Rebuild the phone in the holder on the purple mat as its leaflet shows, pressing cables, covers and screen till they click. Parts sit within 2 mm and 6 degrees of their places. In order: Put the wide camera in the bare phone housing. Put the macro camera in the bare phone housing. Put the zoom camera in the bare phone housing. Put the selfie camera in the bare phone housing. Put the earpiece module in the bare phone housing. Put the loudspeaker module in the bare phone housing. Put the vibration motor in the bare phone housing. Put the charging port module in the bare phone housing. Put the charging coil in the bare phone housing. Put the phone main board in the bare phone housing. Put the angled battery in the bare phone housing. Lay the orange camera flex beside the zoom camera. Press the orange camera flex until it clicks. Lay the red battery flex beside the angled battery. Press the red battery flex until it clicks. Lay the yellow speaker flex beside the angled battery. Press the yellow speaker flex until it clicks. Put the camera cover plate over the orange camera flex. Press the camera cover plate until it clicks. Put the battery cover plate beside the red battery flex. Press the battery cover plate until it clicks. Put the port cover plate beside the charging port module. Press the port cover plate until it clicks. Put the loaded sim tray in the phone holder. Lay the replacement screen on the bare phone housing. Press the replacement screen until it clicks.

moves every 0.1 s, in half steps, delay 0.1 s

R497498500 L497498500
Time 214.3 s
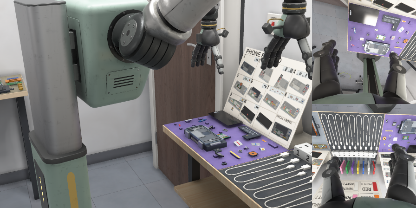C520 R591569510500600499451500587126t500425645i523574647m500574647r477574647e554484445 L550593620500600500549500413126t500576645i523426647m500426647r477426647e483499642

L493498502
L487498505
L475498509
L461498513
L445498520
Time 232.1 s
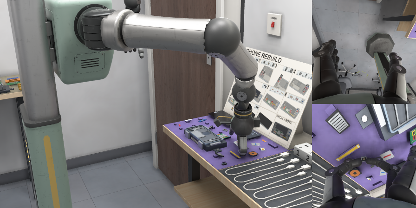C520 R570656559501599514508486599007t500486629i523602629m500511631r477602629e540543494 L476593699500600500539500408126t500576645i523426647m500426647r477426647e408512724

Ri500495504r500495504
Rt500502499i500494505m500496498r500494505
R499494499i500494505r500494505
R499490499i500494504r500494504
R499486499i500495504r500495504
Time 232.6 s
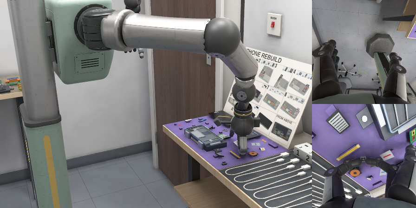C520 R570655559501599514508486599007t500486629i523596634m500511631r477596634e540543494 L476593699500600500539500408126t500576645i523426647m500426647r477426647e408512724

R499484499
R499480499
R499482499
R499490501
hold
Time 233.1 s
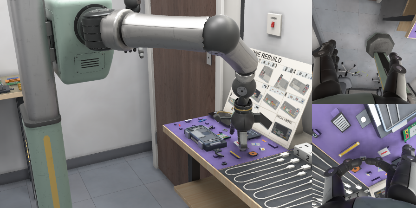C520 R570651559501599514508486599007t500486629i523592638m500511631r477592638e540541493 L476593699500600500539500408126t500576645i523426647m500426647r477426647e408512724

R499498499
hold
R494494503500498500500
R485484513500494500500
R470476526500490500500
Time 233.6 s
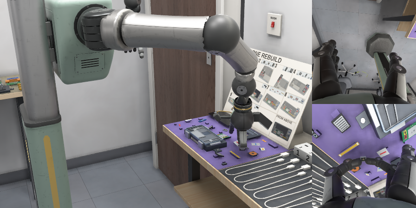C520 R570651560501599514506486599007t500486629i523592638m500511631r477592638e540541493 L476593698500600500539500408126t500576645i523426647m500426647r477426647e408512724

R453476544500486500500e511488521
R440482558501480501500e517486532
R433488563500478503500
R428492564499476501500
R427494566500476500500
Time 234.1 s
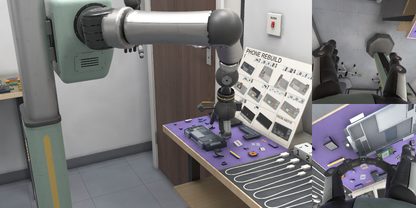C520 R555646574498599514490486598007t500486629i523592638m500510631r477592638e543538499 L476593699500600500539500408126t500576645i523426647m500426647r477426647e409511724

R427498566501478501500
R434500561501478501500e518500566
R438502554499480501500
R446502548499484501500
R453504541501486501500
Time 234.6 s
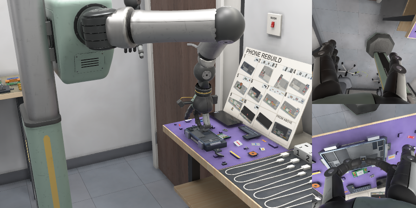C520 R537646591494599512470486595007t500486629i523592638m500510631r477592638e548539516 L476593699500600500539500408126t500576645i523426647m500426647r477426647e408512724

R461506532501486501500
R471508525501490501500
R481508518500494500500
R488508510500496500500
R493506504
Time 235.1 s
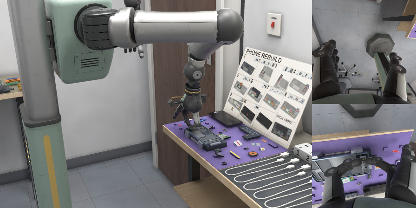C520 R529648599492599512461486591007t500486629i523592638m500510631r477592638e549541526 L476593699500600500539500408126t500576645i523426647m500426647r477426647e408512724

hold
hold
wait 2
R500500497
R500502497
R500504497501500499500
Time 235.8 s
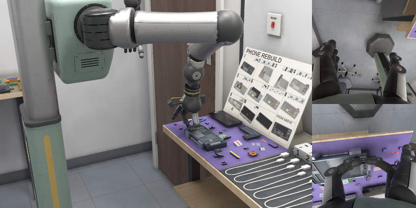C520 R528649599492599512461486591007t500486629i523592638m500510631r477592638e549542527 L476593699500600500539500408126t500576645i523426647m500426647r477426647e408512724

R499504499
R499502499
hold
hold
hold
hold
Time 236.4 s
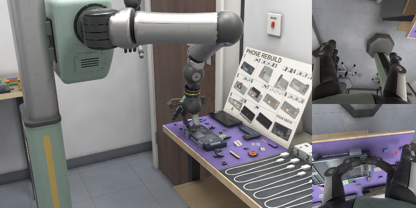C520 R528650599493599513461486591007t500486629i523592638m500510631r477592638e549543527 L476593699500600500539500408126t500576645i523426647m500426647r477426647e408512724

hold
R499502499
R499502499497500500500
hold
R500502497500500500500
hold
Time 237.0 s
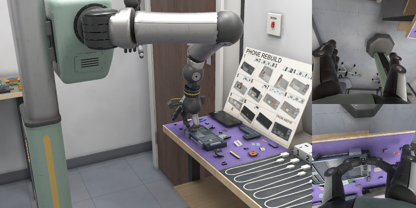C520 R528650599493599511461487591007t500485629i523592638m500510630r477592638e549543528 L476593699500600500539500408126t500576645i523426647m500426647r477426647e408512724

hold
Rt500501499m500499500
R500500497t500499500m500499500
Rm500501500
Rt500499500
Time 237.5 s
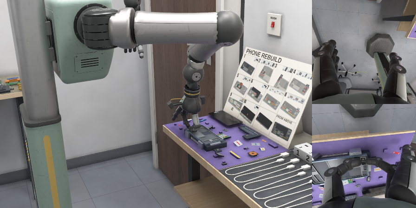C520 R529650599493599512461486591007t500485629i523592638m500510630r477592638e549543528 L475593699500600500539500408126t500576645i523426647m500426647r477426647e408512724

R499500499t500498500m500502500
Rm500502500
Rt500496500m500504500
Rt500496501
Rm500502500
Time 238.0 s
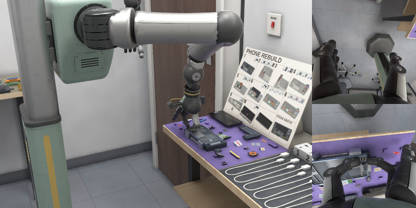C520 R528650599493599512461486591012t500483628i523592638m500513630r477592638e549543528 L476593699500600500539500408126t500576645i523426647m500426647r477426647e408512724

Rt500497501
Rm500499500
hold
R500498497
R500494497t500498502
R500486497
R499480499t500501501i500502498m500501501r500502498
R499484499t500502500i500506495r500506495
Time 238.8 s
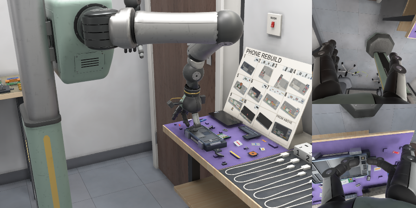C520 R529649599493599512461486591015t500480630i523592638m500513630r477592638e549542527 L476593699500600500539500408126t500576645i523426647m500426647r477426647e408512724

R499492499t500503499i500508494r500508494
Ri500508494m500501500r500508494
Ri500505496
Rr500502498
R508496491501484499500i500501499e500486497
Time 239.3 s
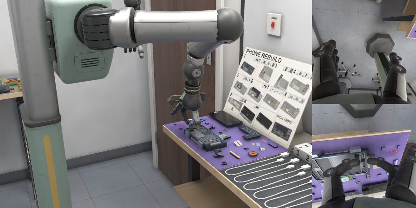C520 R529647599493599512461486591014t500483629i523601630m500514631r477601630e549541527 L476593699500600500539500408126t500576645i523426647m500426647r477426647e408512724

R523492478503458494500r500501499
R537492469505438491500r500503497
R544494465508428491500i500502498
R548496463511424491500i500502498
R547498462510424493500e493480458
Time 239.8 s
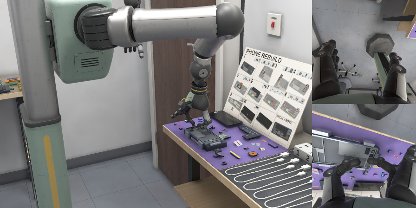C520 R536645594493599513427486567014t500483629i523601631m500515631r477600631e549537521 L475593699500600500539500408126t500576645i523426647m500426647r477426647e408512724

R548498460511422494500e492480465
R547498465513422495500
R547500465513422498500e493506469
R548500463511422500500i500503497e495510485
R547500462511424502500e498514493
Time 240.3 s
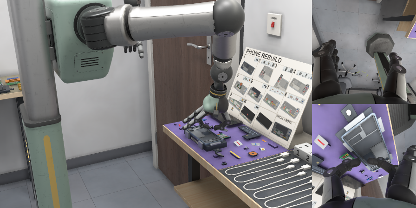C520 R549645584486598517401486499014t500483629i523601631m500515631r477600631e546534511 L475593699500600500539500408126t500576645i523426647m500426647r477426647e408511724

R546500466511424502500
R547502465511422505500e508506527
R548504466510422507500e513510542
R547504467509422508500e515512560
R547504467507422507500e515518572
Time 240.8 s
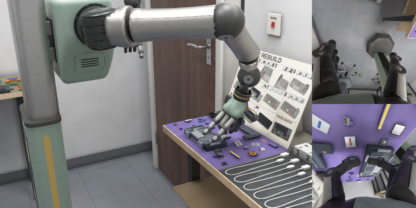C520 R562646574470595512428486432014t500483629i523601631m500515631r477600631e547536514 L476593699500600500539500408126t500576645i523426647m500426647r477426647e408512724

R544506468506424508500e511516587
R540512469503426511500e506512613
R539512473502434510500e501516613
R531510482500450506500e497526591
R517512485500468503500e495530555
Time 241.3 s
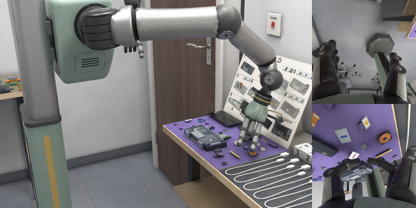C520 R575649566459591492490487401014t500483629i523601631m500515631r477600631e550540538 L476593699500600500539500408126t500576645i523426647m500426647r477426647e408512724

hold
hold
hold
hold
R497494497500528492500
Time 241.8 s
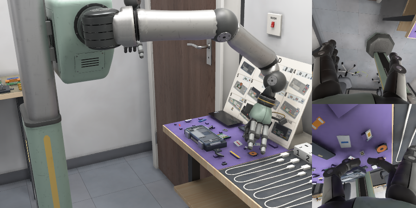C520 R577650564460590486504487401014t500483629i523601631m500515631r477600631e549543544 L475593699500600500539500408126t500576645i523426647m500426647r477426647e408512724

R496486496498556482500
R497486492495570479500
R497490494495572479500
R496494499491572480500
R497494500490572482500
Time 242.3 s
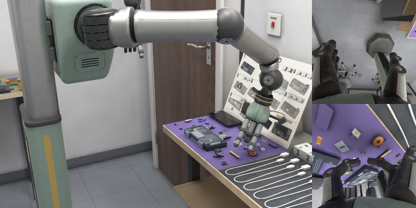C520 R577648564471596500456487411014t500483629i523601631m500515631r477600631e549541522 L475593698500600500539500408126t500576645i523426647m500426647r477426647e408512724

R497496500485574483500
R496496499483572486500
R496498502480572489500
R497498500480574492500
R497498503479574494500e504500525
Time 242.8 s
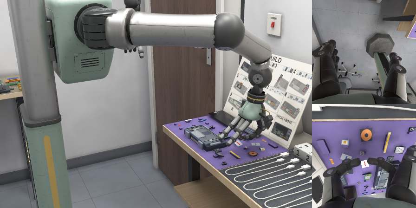C520 R577648564486599500409487462014t500483629i523601631m500515631r477600631e547543512 L476593699500600500539500408126t500576645i523426647m500426647r477426647e408512724

R497498500477572498500e511488544
R499498501477570501500e512484555
R500500500477572504500
R500502500479574508500e506504558
R500502500480572509500e506500561
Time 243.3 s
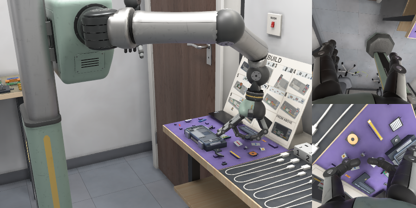C520 R577648564483598489406488532014t500483629i523601631m500515631r477600631e549542522 L476593699500600500539500408126t500576645i523426647m500426647r477426647e408512724

R501502499482570510500e502504557
R499504499483572515500e500516555
R500508497486568517500
R500510497491562516500e497532541
R499506499495538509500e498518526
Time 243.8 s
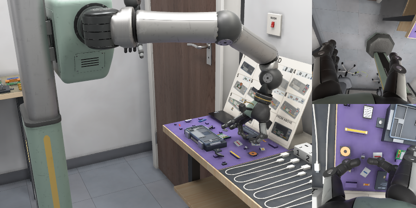C520 R577649564463593490449489585014t500483629i523601631m500515631r477600631e550545535 L476593699500600500539500408126t500576645i523426647m500426647r477426647e408512724

hold
hold
hold
R497512497496494496500
R497524497491490489500
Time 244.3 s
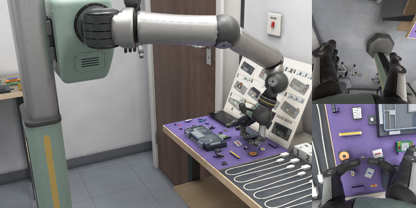C520 R577650565459591494464489593014t500483629i523601631m500515631r477600631e549546538 L475593699500600500539500408126t500576645i523426647m500426647r477426647e408512724

R496524499490488488500
R496516499493492490500
R497508500497496494500
R499502499
Rr500502498
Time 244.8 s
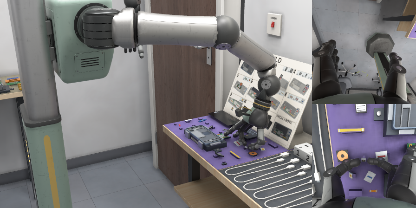C520 R577655564467593485457499590014t500483629i523601631m500515631r477601631e549547538 L476593699500600500539500408126t500576645i523426647m500426647r477426647e408512724

hold
Rt500502500i500502498m500498500
Rt500505500m500495500
hold
Rt500504500m500495500
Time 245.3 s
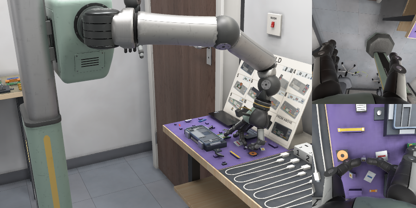C520 R577655564467593486457498590009t500486629i523600631m500512631r477601631e549547538 L476593699500600500539500408126t500576645i523426647m500426647r477426647e408512724

Rt500504500m500495500
Rt500504500m500495500
Rt500500499i500502498m500497498r500501499
Rt500501498i500499500r500499501
Ri500498501m500497497r500498502
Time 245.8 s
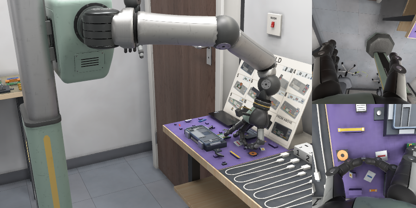C520 R577655564467593486457498590004t500487630i523599632m500509631r477600631e549547538 L476593699500600500539500408126t500576645i523426647m500426647r477426647e408512724

R497496497i500499501r500497502
R497492497i500501500r500496503
R498488496
R497484497r500495504
R499480499i500498501r500495504
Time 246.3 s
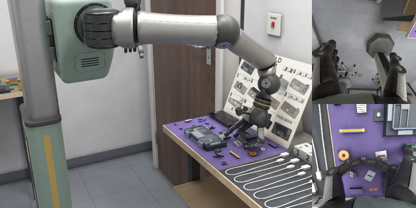C520 R577653564467593486457499590005t500487629i523596635m500509630r477597634e549546538 L476593699500600500539500408126t500576645i523426647m500426647r477426647e408512724

R499480499i500496502
R499488499i500496503r500499501
hold
Ri500498501r500501499
Rr500502498
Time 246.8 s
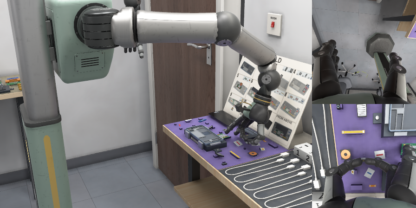C520 R577650564467593485457499590005t500487629i523592637m500509630r477593637e550544537 L476593699500600500539500408126t500576645i523426647m500426647r477426647e408512724

Rt500501499m500498499r500502498
Ri500501500m500499500r500501500
Rt500499500m500501500r500498502
Ri500501500r500498502
Rt500498500m500502500r500499501
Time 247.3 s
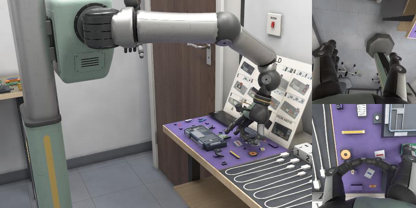C520 R577651564467593485457499590005t500487629i523592638m500510631r477594636e550544537 L476593699500600500539500408126t500576645i523426647m500426647r477426647e408512724

Rt500496500i500505496m500505500r500504497
Rt500497500i500507494m500505500r500506496
Ri500508494
Ri500506495r500504496
Ri500504497r500504496
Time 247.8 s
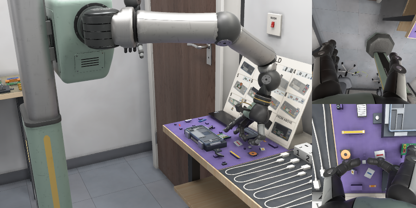C520 R577651564467593485457499590014t500484629i523600632m500515631r477597634e550544537 L476593699500600500539500408126t500576645i523426647m500426647r477426647e408512724

hold
Ri500501499r500507494
hold
Rr500504496
Ri500502498r500501498
R497494497t500498500m500502500
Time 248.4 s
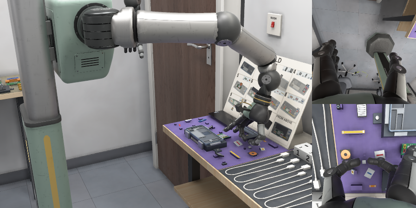C520 R577651564467593485457499590014t500483629i523600632m500515631r477602630e550544537 L476593699500600500539500408126t500576645i523426647m500426647r477426647e408512724

R497476497501500496500t500495500i500504497m500505500r500501499
R497456497504500490500t500492500m500508500r500501500
R496444496511500477500t500490500i500502498m500510500
R494442495517500464500t500491500m500509500
R494444495520500461500
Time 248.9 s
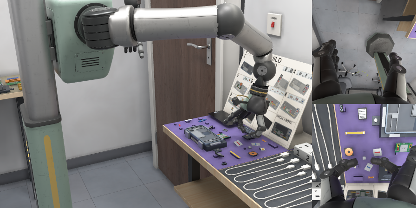C520 R577641564479597490456500590031t500475629i523603629m500524631r477603629e549537525 L476593699500600500539500408126t500576645i523426647m500426647r477426647e408512724

R494452497517500467500
R496470502511500480500m500501500
R499486501
hold
R499500499
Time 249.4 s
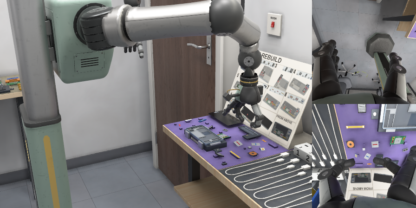C520 R576633564500600501456499590040t500470629i523603629m500528631r477602629e544531504 L476593699500600500539500408126t500576645i523426647m500426647r477426647e409511724

hold
hold
R501516499504500501500t500504500m500497500
R507534501507498504500t500507500m500494500
R513546504513498507500t500510500m500491500
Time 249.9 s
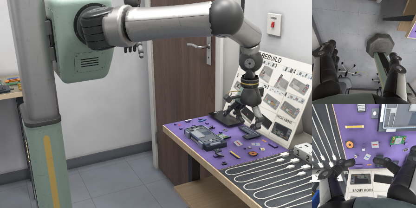C520 R577636564498600503456497590037t500472629i523603629m500527631r477602629e544532504 L475593699500600500539500408126t500576645i523426647m500426647r477426647e408511724

R514550505516498507500t500510500m500489500
R510548501511498505500t500503498i500498502m500492496r500499501
R506542500506498503500t500496500i500499500m500499500r500500499
R500532500504498501500t500498500i500499500m500499501
R499526501t500502501i500501499m500499502r500501499
